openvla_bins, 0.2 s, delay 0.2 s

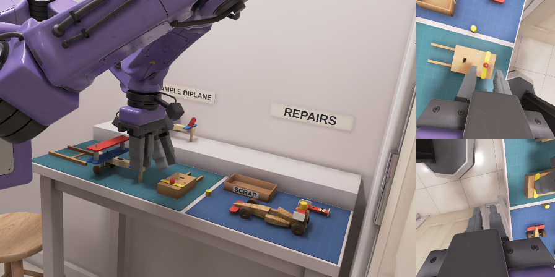R -142 51 777, -10 95 29, 46 -21 86, 17. L -103 59 915, 31 95 8, -38 20 -90, 34. Base. Camera 409, 10 -95 -29

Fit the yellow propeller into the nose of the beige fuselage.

128 128 128 128 128 128 47 128 128 128 128 128 128 92 128 128 128
